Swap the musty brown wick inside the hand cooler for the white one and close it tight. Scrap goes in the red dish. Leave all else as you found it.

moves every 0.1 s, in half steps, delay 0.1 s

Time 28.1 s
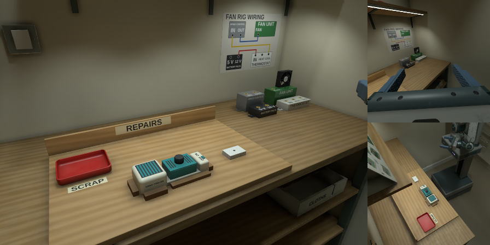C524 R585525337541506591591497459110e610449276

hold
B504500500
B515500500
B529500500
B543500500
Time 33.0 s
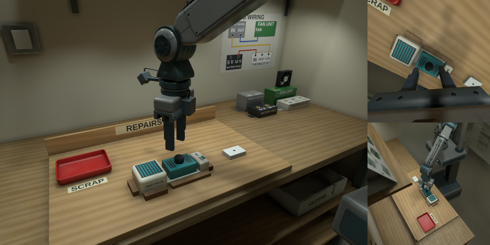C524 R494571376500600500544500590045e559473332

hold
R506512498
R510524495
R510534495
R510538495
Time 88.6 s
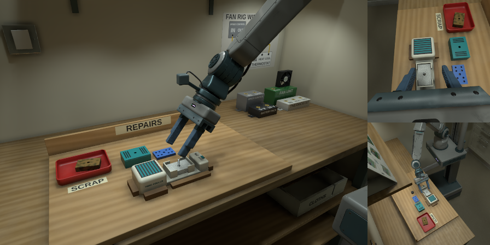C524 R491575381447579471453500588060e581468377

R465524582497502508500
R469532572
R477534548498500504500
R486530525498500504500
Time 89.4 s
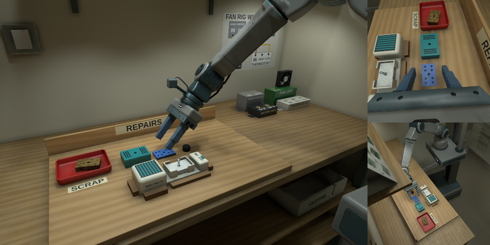C524 R483584399442575469453500588060e576481388

R498514498
R498530498
R498538498
R500534500
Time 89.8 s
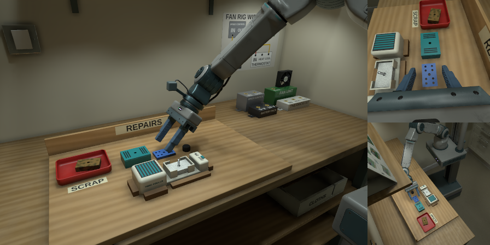C524 R483587398442575469453500588060e575483389

R500520498
R500508498
hold
R502500500
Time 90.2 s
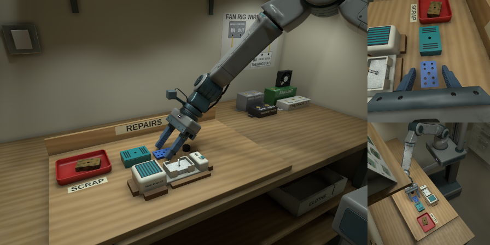C524 R483592398442575469453500588060e574486391

R502500500500500500475
hold
hold
hold
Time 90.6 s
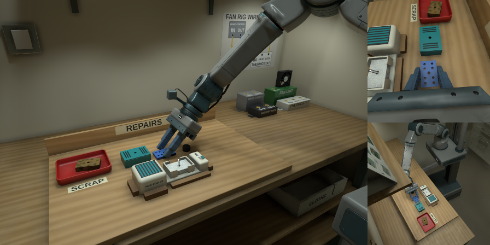C524 R483592398442575469453500588037e575486391

R500498500
R500492500500500500496
R500480498
R507458488
R514440471
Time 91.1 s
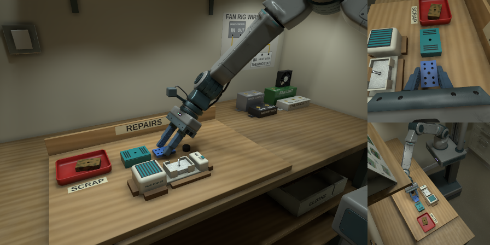C524 R483587397442575469453500588037e576482389

R525436446
R533446428
R539464417
R539480417
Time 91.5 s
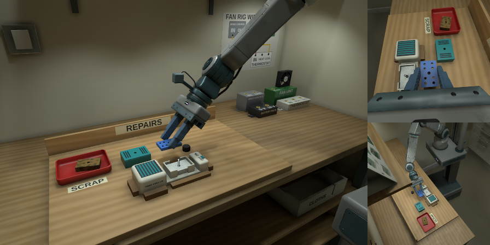C524 R490576383442575469453500588037e583469382

R530500438
R520514463
R509512483
hold
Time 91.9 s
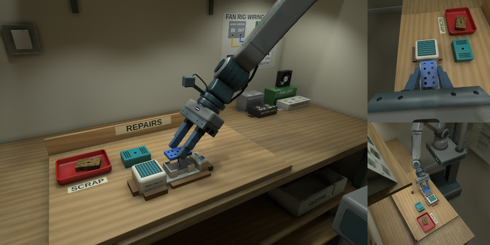C524 R494577374442575469453500588037e586467381

R502500498
hold
hold
R500504500
R500510502
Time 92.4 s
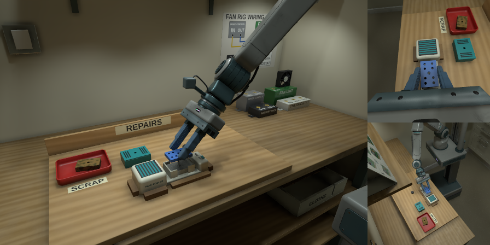C524 R494577374442575469453500588037e586467381

R500520502
R502526500
R502528500
R500526500
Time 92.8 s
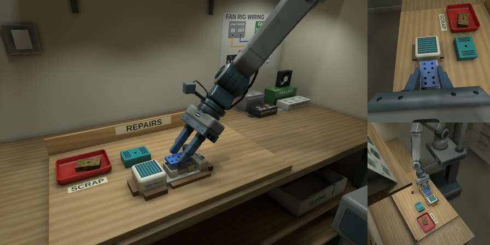C524 R494581374442575469453500588037e585469384

R500516500
hold
hold
R500500500
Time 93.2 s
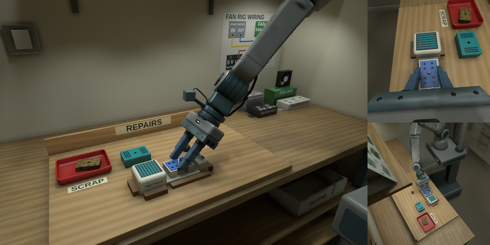C524 R495585374442575469453500588037e584472387

R500500500500500500536
hold
hold
hold
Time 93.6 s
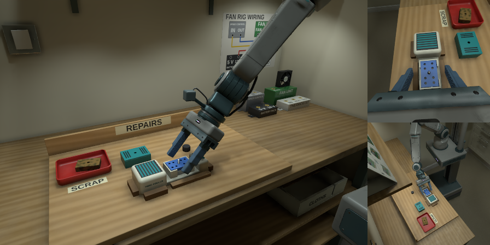C524 R495585374442575469453500588073e584472387

R500496500
R500474500
R496450502
R471446516
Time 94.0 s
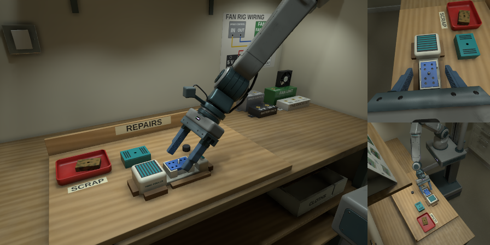C524 R494579374442575469453500588073e585468383

R442460532
R417482545
R407498552498502502500
R405514554
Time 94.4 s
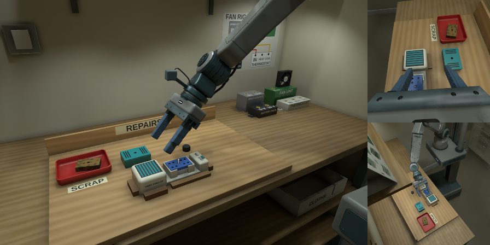C524 R479574382442575469453501588073e576473378

R411528550
R434534536
R461534521
R485520511
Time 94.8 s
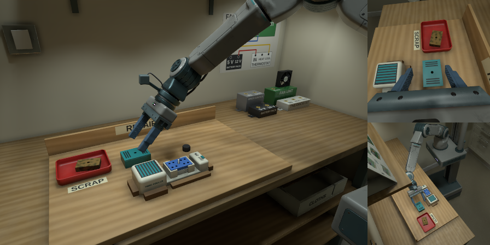C524 R465580390442575469453501588073e566484380

R494508504
hold
hold
R500514498500500502500
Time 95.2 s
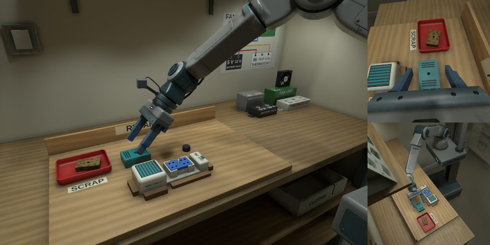C524 R464582391441575469454500589073e565487380

R498530496
R498540498
R500534500
R502520500
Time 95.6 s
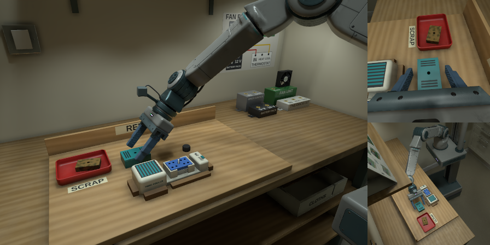C524 R463588390441574469454500589073e564491382

R500506500
hold
hold
R502500500500500500475
hold
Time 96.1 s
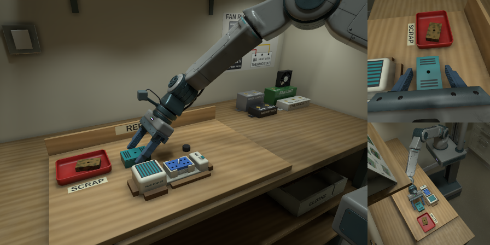C524 R463590390441574469454500589073e563492383

hold
hold
R500498500
R500492500500500500496
R502480498500500500505
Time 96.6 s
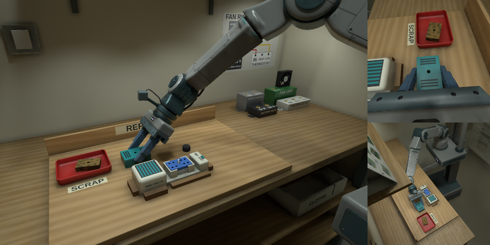C524 R463590390441574469454500589052e563492383

R515456491
R535436482500498500500
R560434470
R580446459
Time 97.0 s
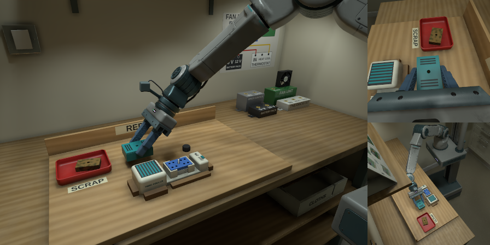C524 R467582388441574469453500588052e567485381

R591462452
R595476450
R587498454
R572520463
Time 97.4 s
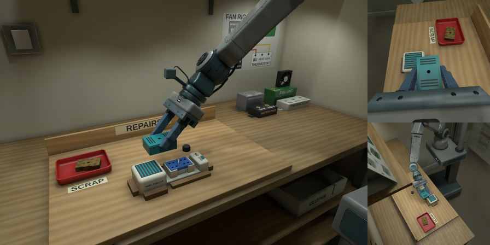C524 R487572378440574469453500588052e584467380

R543534479
R516534493
R502522498
R498508500
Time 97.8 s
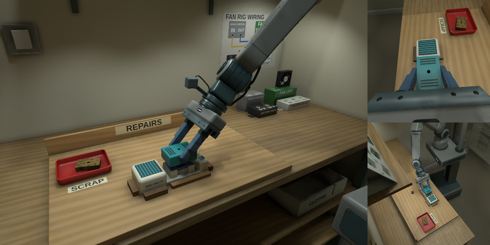C524 R495578374441574469453500588052e587468384

hold
hold
R500504500
R502510500
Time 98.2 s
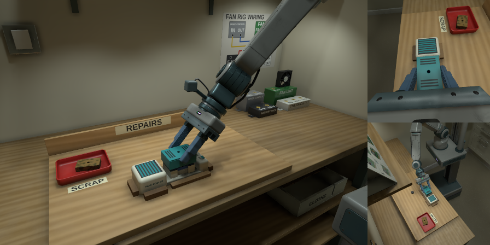C524 R495579374441574468453500588052e586469384

R502520500
R500526500
R500528500
R500524500
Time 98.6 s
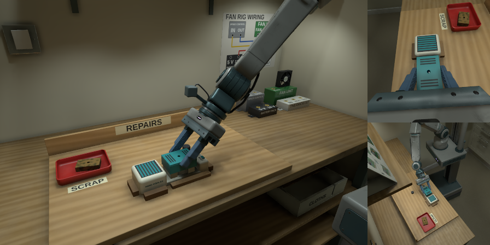C524 R495584374441574468453500588052e585473388

R500514500
hold
hold
R502500500
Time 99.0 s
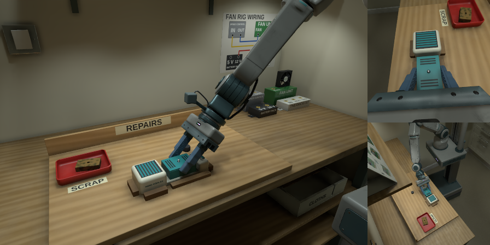C524 R495586374441574468453500588052e585474390

R502500500500500500512
hold
R500500500
hold
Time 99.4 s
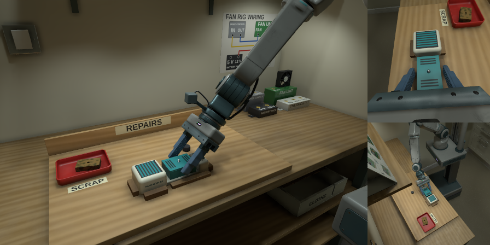C524 R495586374441574468453500588064e585474390

R500498500
R500486500
R500472500
R500460500
R500456502504496500500
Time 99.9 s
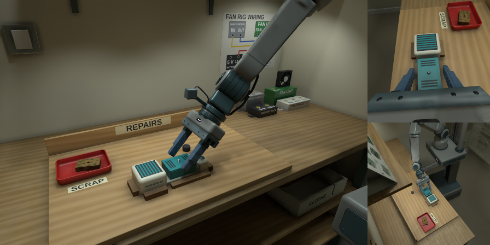C524 R495581374441574468453500588064e586470386

R503464510522474505500
R503476520545448507500
R508490532560430500500
R511496541567420490500
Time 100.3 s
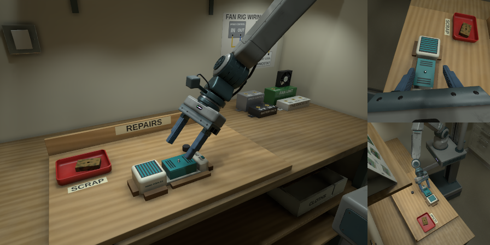C524 R496576378449581472428477565064e584465377

R513502543567412478500
R513506547562410470500
R515510549554406464500
R515510549546402465500
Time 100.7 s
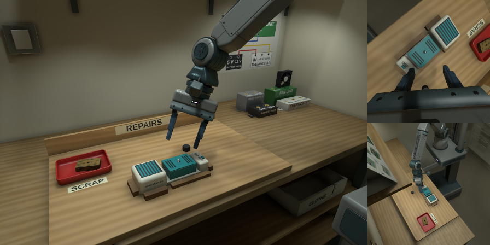C524 R498576386476596486403476504064e577465367

R513510549534398472500
R509512550523394478500
R507514550513390489500
R505518544506388496500
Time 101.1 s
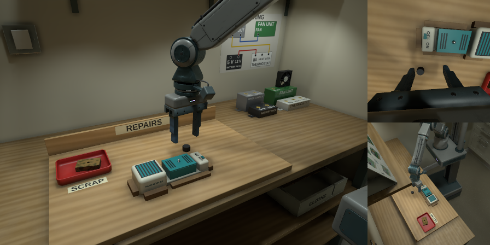C524 R501579398500600500434500425064e569473369

R505522540502388500500
R502526536500392500500
R502526524500414500500
R501520512500440500500
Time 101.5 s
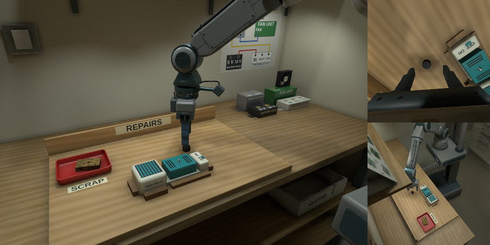C524 R501584405500600500503500400064e571478379

R502510504500468500500
hold
hold
R500500498
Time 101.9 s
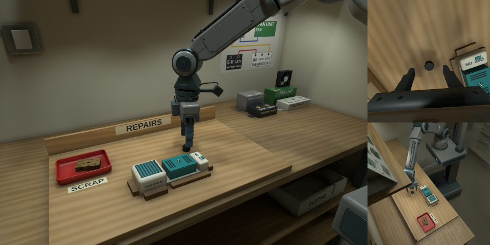C524 R501585406500600499518499402064e571479381

hold
hold
R500514500500500500481
R500530500
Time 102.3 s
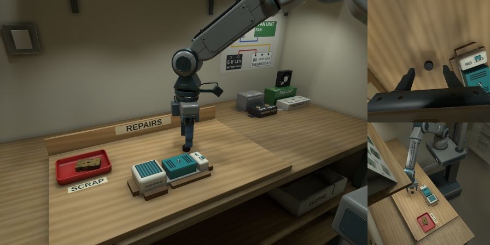C524 R501586406500600500517500402064e571479381

R500536498
R500532498
R502520500
hold
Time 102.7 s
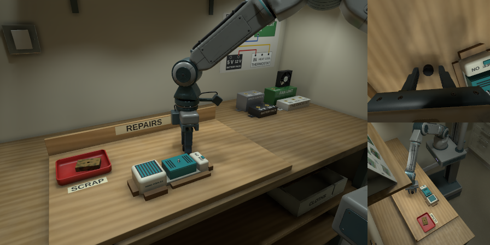C524 R501593405500600499517499402045e569483382

R500498500
hold
hold
R500500500
R500500500500500500460
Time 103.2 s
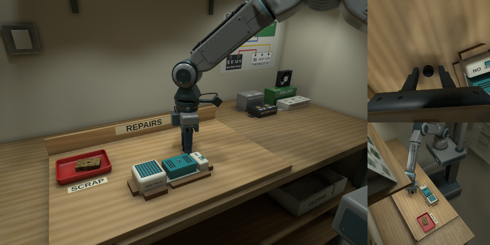C524 R501593405500600500517500402045e569483382

R500500500500500500460
R500500500500500500473
hold
R500496500
R502488500
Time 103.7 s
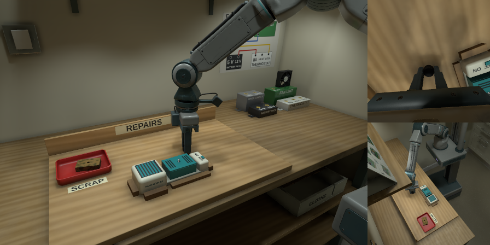C524 R501593405500600500517500402023e569483382

R500476498500482500500
R500468494502452500500
R497464488502422500500
R496462476500404500500
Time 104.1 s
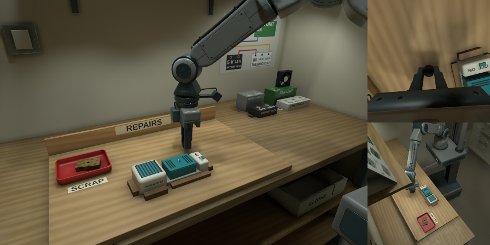C524 R501588404500600500540500408023e572480383

R494462468500396500500
R493466460500392500500
R493474456500392500500
R493478454502392500500
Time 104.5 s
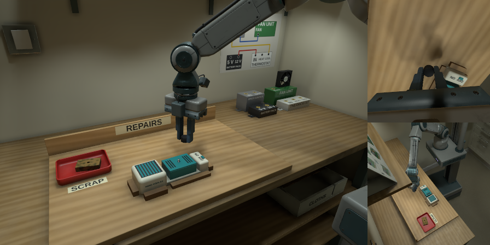C524 R500580397500600500592500462023e576478385

R493482454502392500500
R493484450500392500500
R491488450500394500500
R491492450500394500500
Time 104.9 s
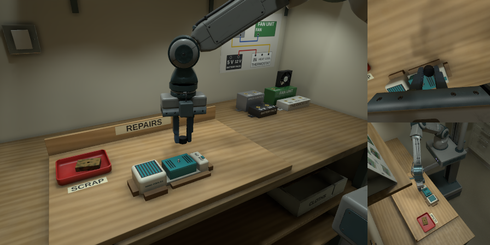C524 R498577387500600500592500539023e577478386

R491496448500394500500
R493502450500394500500
R493510460500408500500
R496514476500432502500
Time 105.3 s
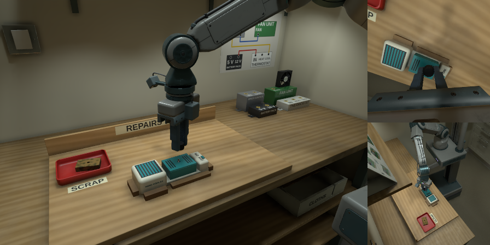C524 R496576377500600500539500592023e576482388

R499512488500458502500
R500506496500482500500
R500502498
hold
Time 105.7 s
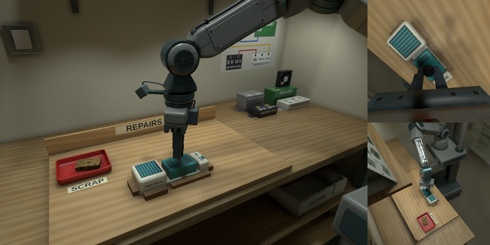C524 R496578374500600500514500599023e575483389

hold
R502506502
R504512502
R502516502
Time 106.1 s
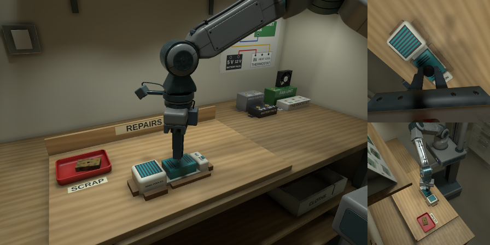C524 R496579374500600500514500599023e575484390

R500514500
R500512498
R500508500500508500500
R500504500500548500500
